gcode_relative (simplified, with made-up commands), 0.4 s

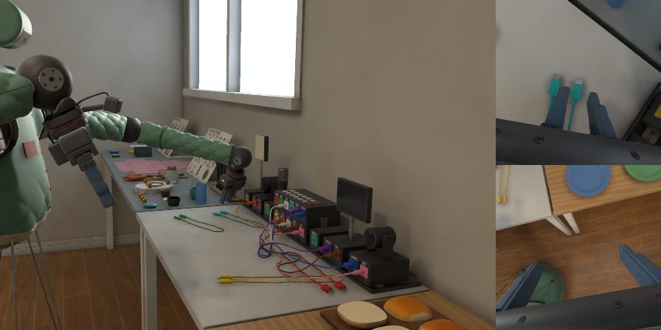R 394 -524 352, 41 8 -91, 20 -98 0, 110. L 750 565 61, -24 34 -91, 82 58 0, 27. Base. Camera 498 -1392 549, 17 97 -17, 99 -17 2

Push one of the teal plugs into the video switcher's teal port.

T2 G91 G1 X-1.0 Y1.2 Z-24.0 A0.0 B0.0 C0.5 S26.9
